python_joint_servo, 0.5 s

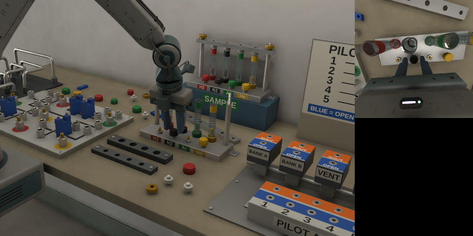R joints 30 29 -11 108 20 37 -55, 476 -302 904, 17 0 -98, 1 -100 0, 33. Torso joints 490. Base. Camera -357 -849 1369, 77 49 -40, 55 -83 3
arm.servo_j([0.520, 0.512, -0.196, 1.887, 0.345, 0.639, -0.958])
arm.gripper.move(0.033)
torso.move(0.490)
base.move(0.000, 0.000, 0.000)

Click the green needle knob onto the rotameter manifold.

arm.servo_j([0.482, 0.431, -0.220, 1.883, 0.306, 0.720, -0.901])
